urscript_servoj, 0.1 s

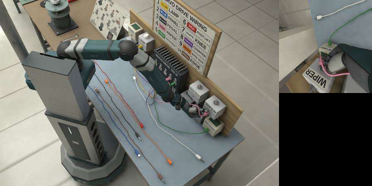R joints 88 68 80 -32 171, 74 -771 986, 12 -98 18, -11 -19 -97, 3, tips 17 34 125, 16 58 127, 6 45 62. Torso joints 766. Base. Camera -733 -624 2158, 57 17 -80, 29 -96 0
servoj([1.5392, 1.1913, 1.3969, -0.5563, 2.9895])
rq_move(247)
set_thumb([0.017, 0.034, 0.125])
set_index([0.016, 0.058, 0.127])
set_middle([0.006, 0.045, 0.062])
set_torso([0.766])
set_base([0.000, 0.000, 0.0000])

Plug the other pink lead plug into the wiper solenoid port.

servoj([1.5286, 1.2081, 1.3546, -0.5325, 2.9825])
rq_move(255)
set_thumb([0.019, 0.066, 0.111])
set_index([0.022, 0.025, 0.111])
set_base([0.000, 0.000, -0.0003])
